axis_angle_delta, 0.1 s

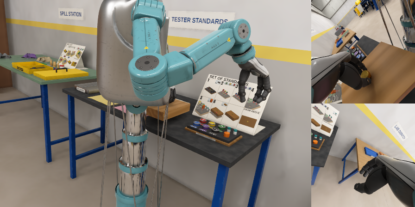R 363 -357 353, 0 0 -100, 98 20 0, 34, tips 15 23 125, 21 71 126, 4 72 125. L 181 327 125, 0 0 -100, -67 75 0, 20, tips 16 -28 124, 21 -65 125, 3 -62 125. Base. Camera 15 -1093 548, 6 95 -30, 100 -4 8

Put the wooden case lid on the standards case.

right position: 0.0 0.0 0.0; gripper: 3.4; thumb: 0.0 0.0 0.0; index: 0.0 0.0 0.0; middle: 0.0 0.0 0.0
left position: 0.1 0.0 0.1; gripper: 0.5; thumb: 0.3 -2.8 -1.1; index: -0.1 1.8 -0.7; middle: 0.1 1.1 -0.5
base: 0.0 0.0 0.0
